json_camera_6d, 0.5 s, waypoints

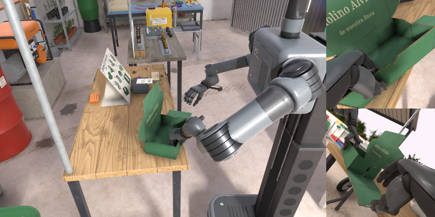R 179 -34 1468, -44 89 15, -64 -19 -75, 42, tips 17 18 124, 26 76 125, 6 76 124, -15 76 121. L 83 179 1207, 16 72 68, 87 22 -45, 0, tips 17 -38 123, 24 -53 125, 6 -51 123, -13 -47 121. Base. Camera 1655, -3 -83 -55
{"right": {"position": [0.179, -0.034, 1.468], "rotation": [0.634, 0.425, -0.646, -0.635, -0.190, -0.749], "gripper": 0.042, "thumb": [0.017, 0.018, 0.124], "index": [0.026, 0.076, 0.125], "middle": [0.006, 0.076, 0.124], "ring": [-0.015, 0.076, 0.121]}, "left": {"position": [0.083, 0.179, 1.207], "rotation": [0.470, -0.662, 0.584, 0.867, 0.223, -0.445], "gripper": 0.000, "thumb": [0.017, -0.038, 0.123], "index": [0.024, -0.053, 0.125], "middle": [0.006, -0.051, 0.123], "ring": [-0.013, -0.047, 0.121]}, "base": [0.000, 0.000, 0.000]}

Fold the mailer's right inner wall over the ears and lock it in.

{"right": {"position": [0.216, -0.003, 1.513], "rotation": [0.635, 0.426, -0.645, -0.636, -0.185, -0.749], "gripper": 0.041, "thumb": [0.017, 0.016, 0.124], "index": [0.026, 0.075, 0.125], "middle": [0.006, 0.075, 0.124], "ring": [-0.015, 0.077, 0.121]}, "left": {"position": [0.084, 0.181, 1.208], "rotation": [0.468, -0.663, 0.585, 0.868, 0.219, -0.446], "gripper": 0.000, "thumb": [0.021, -0.067, 0.109], "index": [0.022, -0.030, 0.114], "middle": [0.006, -0.049, 0.122], "ring": [-0.012, -0.043, 0.119]}, "base": [0.000, 0.000, 0.000]}
